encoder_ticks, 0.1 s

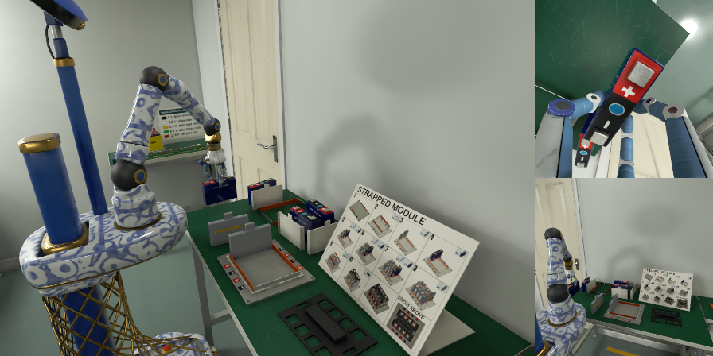R joints -37 25 -7 111 5 44 -64, 423 224 151, 0 1 -100, -3 100 1, 33, tips 0 -35 147, 13 14 143, -13 14 143. Torso joints 580. Base. Camera 33 -1170 665, 39 86 -34, 90 -43 -6
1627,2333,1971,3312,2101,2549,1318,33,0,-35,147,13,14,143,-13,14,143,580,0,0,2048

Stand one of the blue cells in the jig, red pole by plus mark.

1676,2256,1957,3353,2087,2591,1267,18,0,0,131,6,-11,132,-5,-12,132,580,0,0,2048
